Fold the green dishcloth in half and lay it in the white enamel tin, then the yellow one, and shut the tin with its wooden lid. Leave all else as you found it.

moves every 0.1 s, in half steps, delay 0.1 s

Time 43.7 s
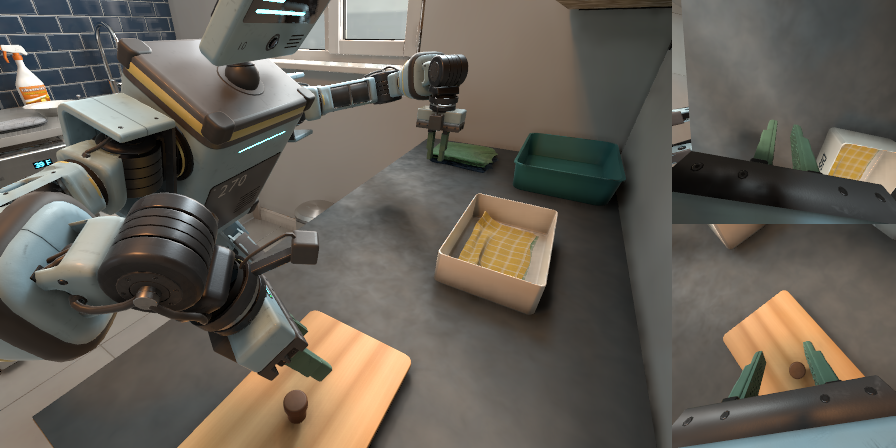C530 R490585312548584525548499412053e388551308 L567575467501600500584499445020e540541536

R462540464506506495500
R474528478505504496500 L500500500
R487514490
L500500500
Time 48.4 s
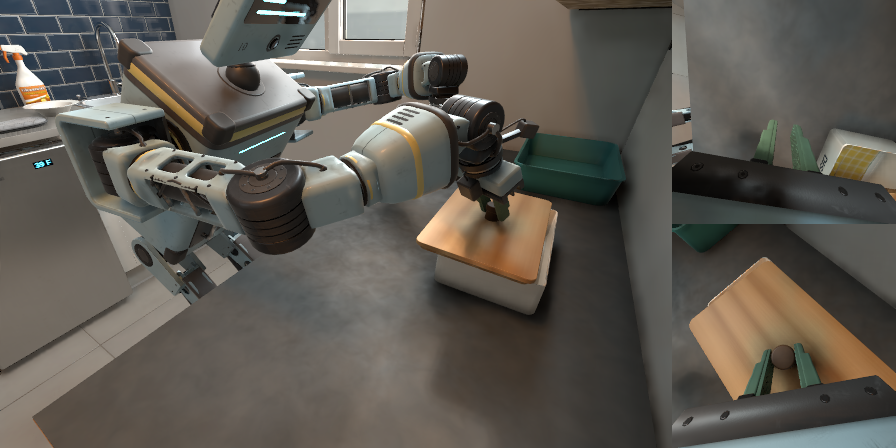C530 R580576390548584526545502411029e484547349 L567575467500600500584500445020e540541536

R553508536
R536504525
R517502511
R504498501
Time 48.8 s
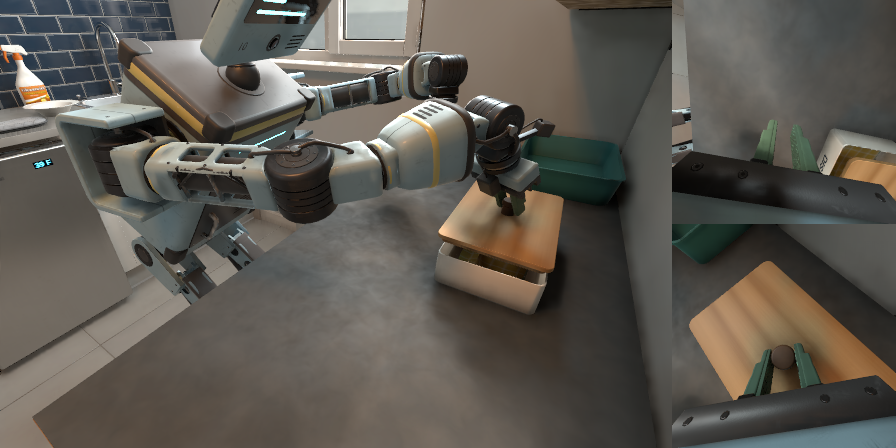C530 R589578397548584526545502411029e489546362 L567575467500600500584500445020e540541536

hold
hold
R496510502499500502500
R495524504
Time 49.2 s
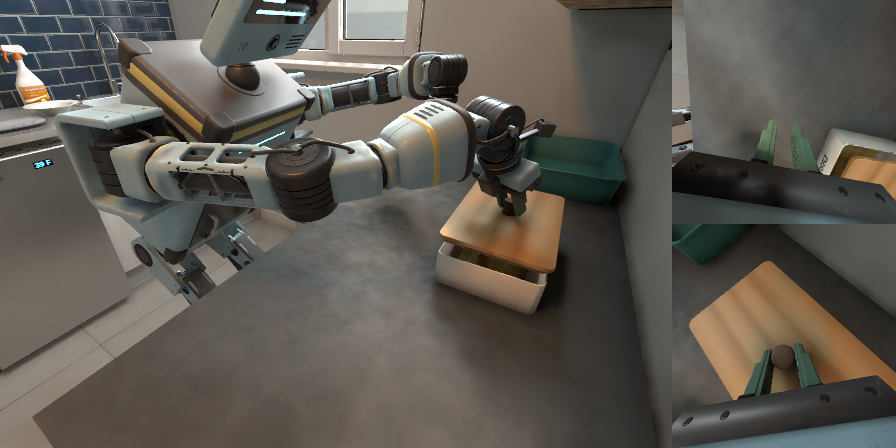C530 R588579396548584525545501411029e489546362 L567575467500600500584500445020e540541536

R496526502
R498518499
R503508502
R508504503498500499500
